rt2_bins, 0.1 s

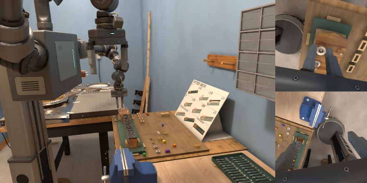R 381 -280 1342, 0 0 -100, -70 -72 0, 110. L 301 412 994, 0 0 -100, 98 21 0, 20. Base. Camera 502 -921 1417, -5 97 -23, 100 4 -4

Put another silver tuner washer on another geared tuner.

0 128 128 128 128 128 128 0 128 128 126 128 128 128 255 128 128 128
